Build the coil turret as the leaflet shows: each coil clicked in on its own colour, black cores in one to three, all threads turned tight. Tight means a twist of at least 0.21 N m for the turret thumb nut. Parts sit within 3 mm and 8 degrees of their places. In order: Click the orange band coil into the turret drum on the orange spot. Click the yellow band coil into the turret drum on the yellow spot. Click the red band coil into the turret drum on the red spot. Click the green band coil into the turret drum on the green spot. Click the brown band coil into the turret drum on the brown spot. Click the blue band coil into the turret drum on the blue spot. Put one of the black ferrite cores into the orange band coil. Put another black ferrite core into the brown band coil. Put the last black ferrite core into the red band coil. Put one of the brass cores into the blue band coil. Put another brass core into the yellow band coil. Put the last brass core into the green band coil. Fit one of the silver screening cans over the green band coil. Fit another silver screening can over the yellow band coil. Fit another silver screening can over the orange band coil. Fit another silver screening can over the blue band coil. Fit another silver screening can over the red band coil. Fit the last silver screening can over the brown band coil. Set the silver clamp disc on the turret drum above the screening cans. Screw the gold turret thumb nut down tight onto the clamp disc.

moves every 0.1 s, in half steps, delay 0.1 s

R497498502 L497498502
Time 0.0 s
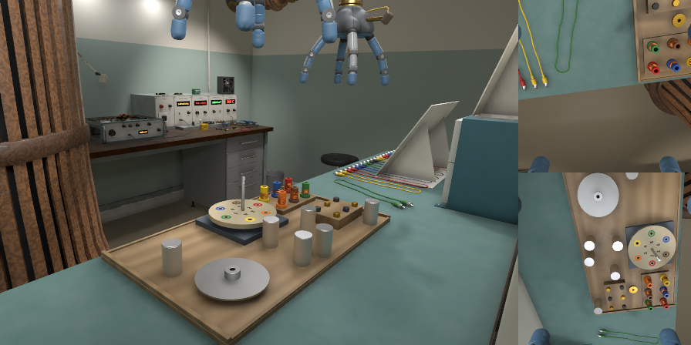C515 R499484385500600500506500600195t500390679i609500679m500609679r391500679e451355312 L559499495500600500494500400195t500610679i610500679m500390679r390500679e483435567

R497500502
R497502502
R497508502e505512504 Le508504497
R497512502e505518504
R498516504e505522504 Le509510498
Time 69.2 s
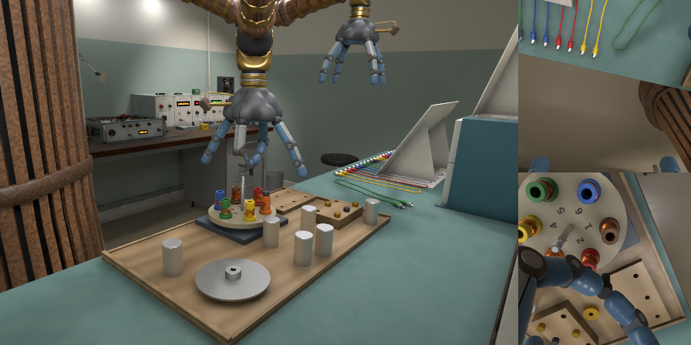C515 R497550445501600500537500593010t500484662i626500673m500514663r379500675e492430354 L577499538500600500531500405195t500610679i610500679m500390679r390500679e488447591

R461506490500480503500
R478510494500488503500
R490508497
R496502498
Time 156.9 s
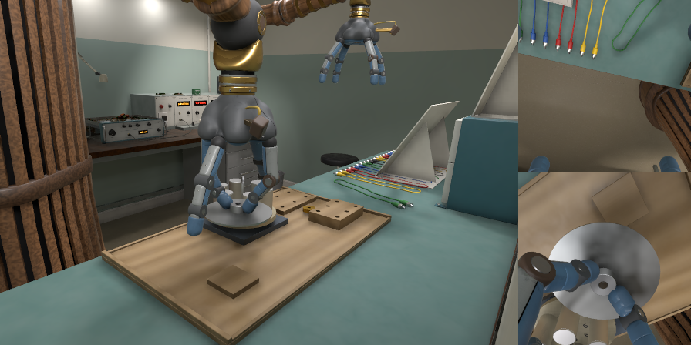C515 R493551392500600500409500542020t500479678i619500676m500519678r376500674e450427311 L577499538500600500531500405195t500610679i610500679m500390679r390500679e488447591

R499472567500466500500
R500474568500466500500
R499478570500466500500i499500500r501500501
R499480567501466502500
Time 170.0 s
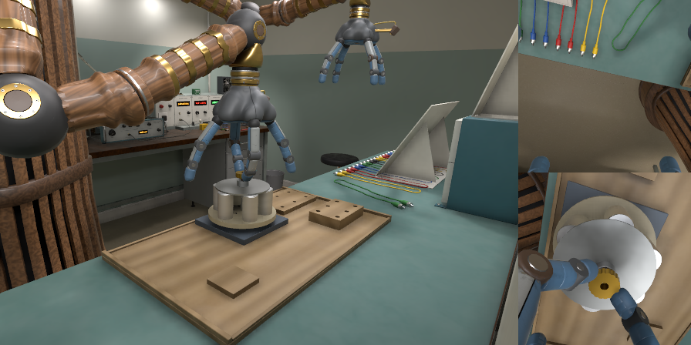C515 R494549432500600500532500405026t500477678i616500677m499523679r384500677e422515365 L577499538500600500531500405195t500610679i610500679m500390679r390500679e488447591

Rt500508496m499486493
hold
Rm500487493
Rt500497502i499500500m500498499r501500501
Rt500477507i497500500m500528507r503500501
Rt500434507i495500501m500553508r505500502
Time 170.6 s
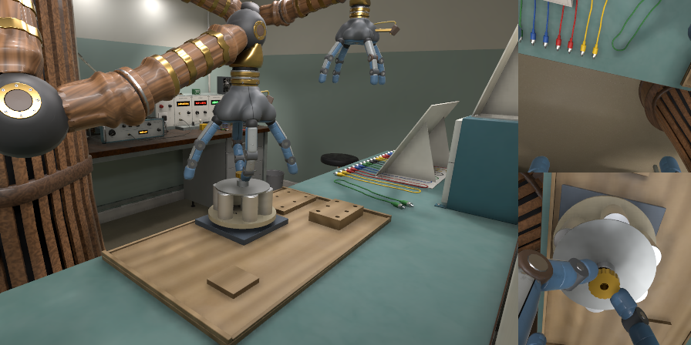C515 R494549432500600500529500404026t500477678i616500677m499523678r384500677e422515365 L577499538500600500531500405195t500610679i610500679m500390679r390500679e488447591

Rt500423501i496500501m501577501r505500501
Rt500445497i497500501m501556498
Rt500471494m501537494
Rt500487495m500520494
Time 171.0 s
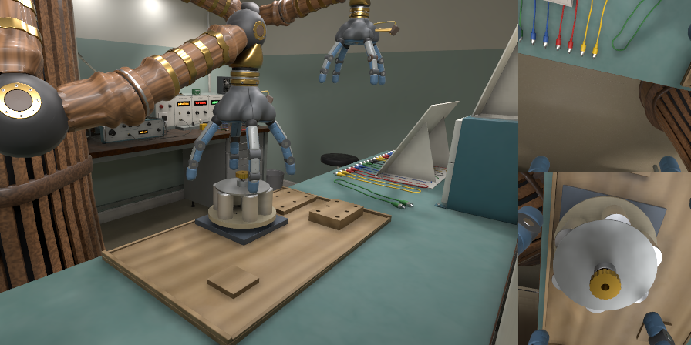C515 R494549432500600500529500404168t500403683i611500678m500590685r390500679e422515365 L577499538500600500531500405195t500610679i610500679m500390679r390500679e488447591

hold
Rt500495498
hold
R498500497500494500500t500506500i497500500m500498500r503500500
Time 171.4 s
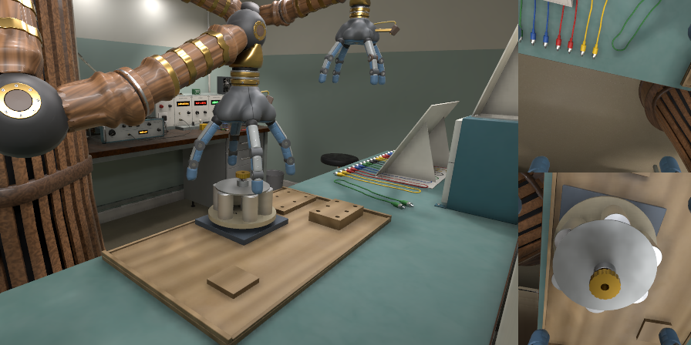C515 R494549432500600500529500404195t500390679i610500679m500609679r390500678e422515365 L577499538500600500531500405195t500610679i610500679m500390679r390500679e488447591

R498500497500458500500t500513500i492500500m500492500r509500500
R499500498500416500500t500512500i488500500m500488500r513500500e551452435
R499498498500396500500t500509500i488500500m500489500r512500500
R498498497501392502500t500506500i489500500m500489500r512500500e564430430
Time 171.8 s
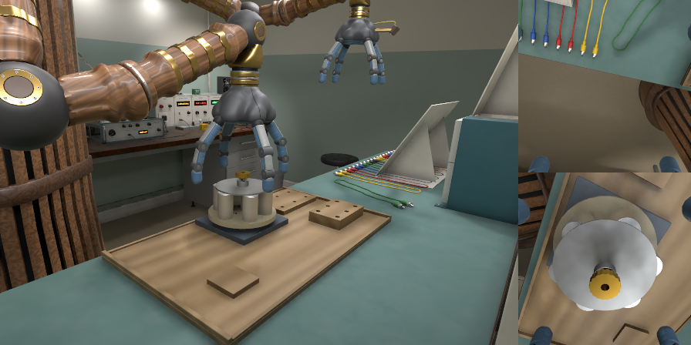C515 R494550432500600499558499419182t500400679i602500679m500602679r398500679e428510358 L577499538500600500531500405195t500610679i610500679m500390679r390500679e488447591

R496498498503392500500t500505500i489500500m500489500r512500500
R497498500503392500500t500505500i489500500m500489500r512500500
R497498500501394502500t500506500i489500500m500489500r512500500e564424452
R499498498501394502500t500507500i488500500m500489500r512500500
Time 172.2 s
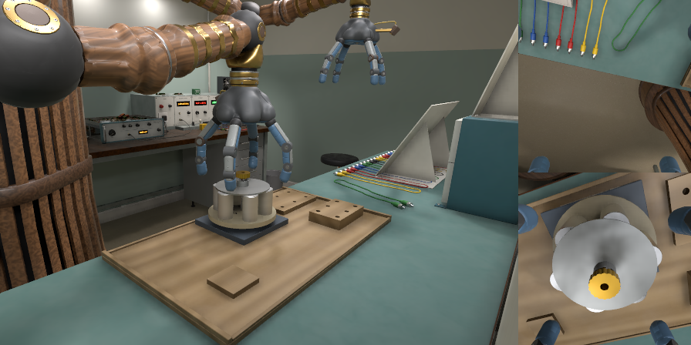C515 R494550432500600499599500488162t500407679i588500679m500589679r413500679e441494343 L577499538500600500531500405195t500610679i610500679m500390679r390500679e488447591

R499498498501394502500t500508500i488500500m500489500r512500500
R499498498501394502500t500509500i488500500m500489500r512500500
R497498500501392502500t500509500i488500500m500488500r512500500e555420480
R497498500501392502500t500509500i488500500m500488500r512500500
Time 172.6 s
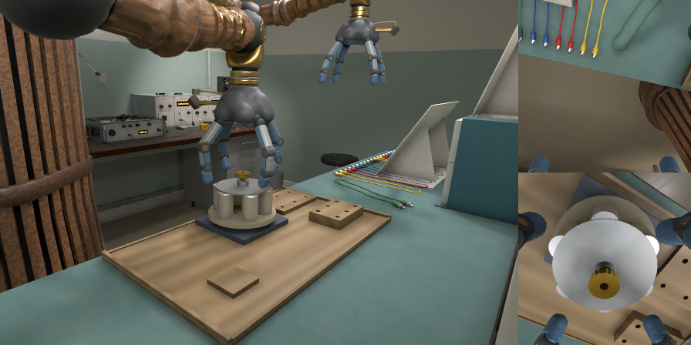C515 R494549432500600499576500565140t500417679i575500679m500576679r427500679e454477336 L577499538500600500531500405195t500610679i610500679m500390679r390500679e488447591

R497498500500394500500t500509500i488500500m500488500r512500500
R497498500502394499500t500509500i488500500m500488500r512500500
R497498500501392502500t500511500i488500500m500488500r512500500e547426499
R499498498501394502500t500512500i488500500m500488500r512500500
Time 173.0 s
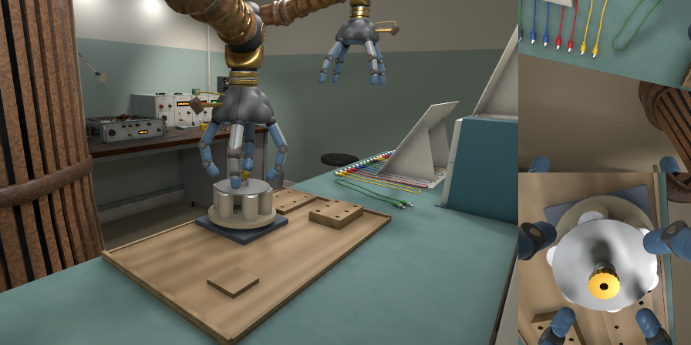C515 R494550432501600499504501600115t500428679i561500679m500562679r441500679e465460334 L577499538500600500531500405195t500610679i610500679m500390679r390500679e488447591

R499498498500396500500t500512500i488500500m500487500r512500500
R496498498500396500500t500512500i488500500m500487500r512500500e542430515
R497498500501398502500t500512500i487500500m500487500r512500500
R499498498501398502500t500513500i487500500m500487500r512500500
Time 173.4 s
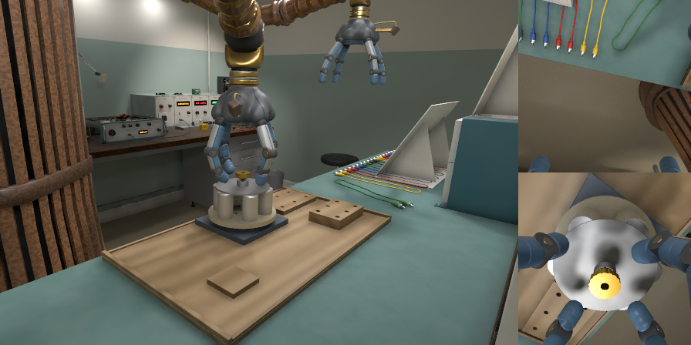C515 R494550432501600500430501571086t500442679i547500679m500548679r455500679e475444336 L577499538500600500531500405195t500610679i610500679m500390679r390500679e488447591

R499498498500398500500t500513500i494500500m500494500r505500500
R497498500500398500500t500513500i494500500m500494500r505500500e535436526
R497498500500398500500i498500500m500498500r501500500
R499498498500398500500t500510496i481500493m500481493r518500493
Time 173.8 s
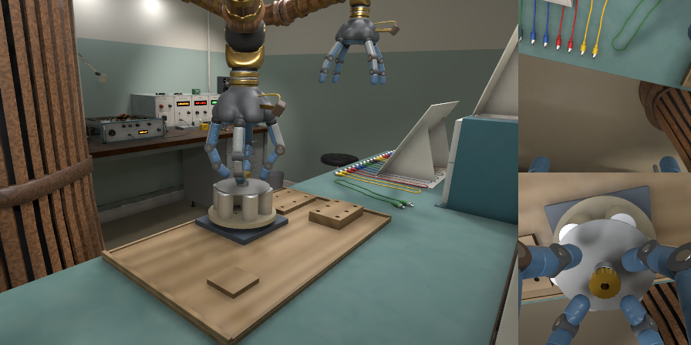C515 R494549432500600500400500500059t500458679i537500679m500537679r464500679e482430341 L577499538500600500531500405195t500610679i610500679m500390679r390500679e488447591

R497498500501398502500t500503500i499500500m500498500r501500500
R497498500501398502500t500510496i486500494m500486494r513500494
R498498497500398500500t500497502i508500503m500507503r492500503e527446537
R498498497500398500500t500499501r494500502
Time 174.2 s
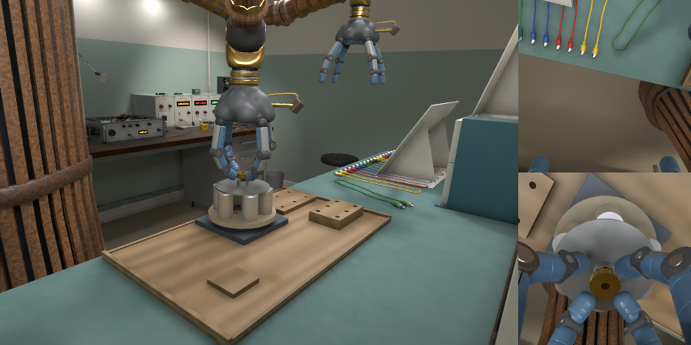C515 R494549432500600500429500429042t500467678i528500677m500528677r472500677e489418348 L577499538500600500531500405195t500610679i610500679m500390679r390500679e488447591

R499498498501414502500
R497500500501454502500t500500501
hold
hold
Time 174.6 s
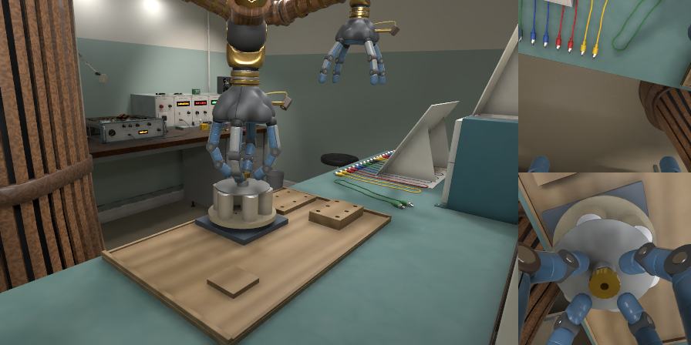C515 R494549432499600500480500402047t500466679i533500679m500533679r467500678e492409354 L577499538500600500531500405195t500610679i610500679m500390679r390500679e488447591

hold
R499498498
Rt500502500i498500500m500498500r501500501
R497498500500504500500t500505500i495500500m500495500r504500501
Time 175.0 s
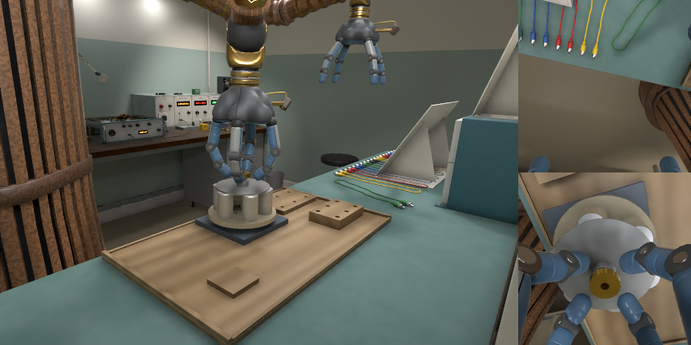C515 R494549432499600500481500402047t500466679i534500679m500533679r466500678e492409354 L577499538500600500531500405195t500610679i610500679m500390679r390500679e488447591

R497500500500508500500t500505500
R497500500502510499500t500505500i495500500m500494500r506500500
R498498497502510499500t500505500i495500500m500494500r506500500
R498498497500510500500t500505500i495500500m500494500r506500500
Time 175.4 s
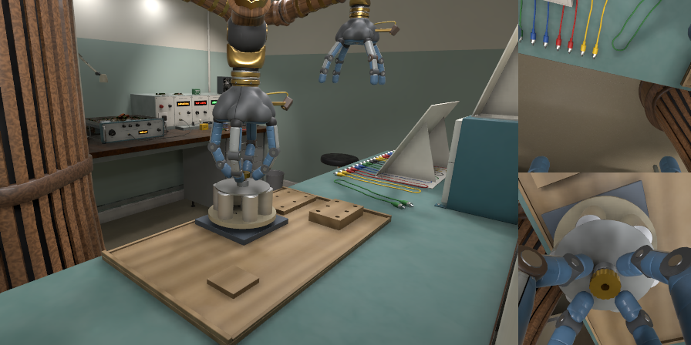C515 R494549432499600500476500403038t500471679i529500679m500529679r470500679e492410353 L577499538500600500531500405195t500610679i610500679m500390679r390500679e488447591

R497500500500512500500t500505500i494500500m500494500r506500500
R497500500499540498500t500505500i494500500m500494500r507500500
R497500500499578498500t500503500i494500500m500499499r502500499e487536477
R497500500500598500500t500504498i494500497m499493496r507500496
